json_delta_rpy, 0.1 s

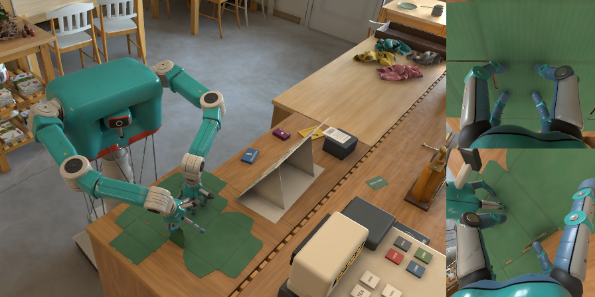R 604 -70 894, -9 52 -85, 14 -84 -53, 63, tips 0 -38 118, 96 0 109, 0 39 119, -95 0 109. L 521 43 815, 0 0 -100, 82 -57 -1, 63, tips 0 38 123, 38 0 123, 0 -39 123, -39 0 123. Base. Camera 1348 -644 1973, -55 55 -63, 68 73 5

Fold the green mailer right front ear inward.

{"right": {"position": {"x": 0.6, "y": -1.5, "z": 2.2}, "rotation": {"roll": -0.5, "pitch": -0.1, "yaw": 0.0}, "middle": {"middle_x": 0.0, "middle_y": -0.8, "middle_z": -1.1}}, "left": {"grip": 0.51}}
